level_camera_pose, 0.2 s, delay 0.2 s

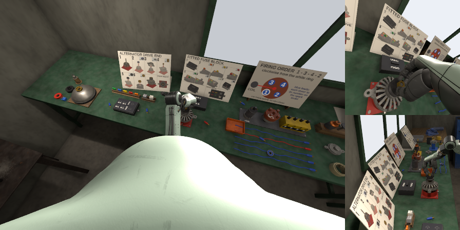R 87 751 489, 2 100 1, 74 -2 67, 15, tips 20 40 148, 31 76 149, 8 74 150, -13 49 73. Camera 918, 0 87 50, 100 0 0
R522688372502600501574498567015t500500500i500500500m500500500r500500500

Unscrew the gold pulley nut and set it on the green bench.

R522686372501600502530498595001t501514496i499493498m500493497r500502495
